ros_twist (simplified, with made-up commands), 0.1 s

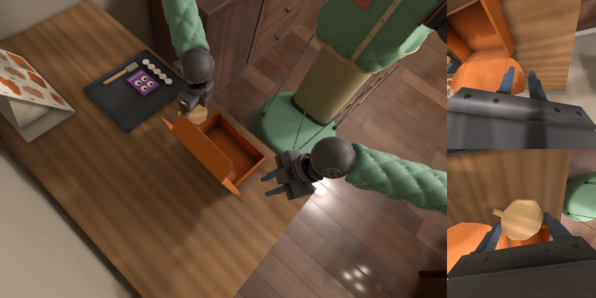R 724 -213 117, 0 -1 -100, -100 -10 0, 87. L 784 118 185, 30 -29 -91, 53 84 -9, 29. Base. Camera 1078 120 866, -38 -21 -90, -67 74 11

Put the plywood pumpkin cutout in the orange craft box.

right_twist: {linear: {x: 0.001, y: 0.234, z: -0.001}, angular: {x: -0.06, y: 0.01, z: -0.19}}
right_gripper: {position: 0.079}
left_twist: {linear: {x: 0.000, y: 0.000, z: 0.000}, angular: {x: 0.00, y: 0.00, z: 0.00}}
left_gripper: {position: 0.029}
cmd_vel: {linear: {x: 0.000, y: 0.000}, angular: {z: 0.00}}
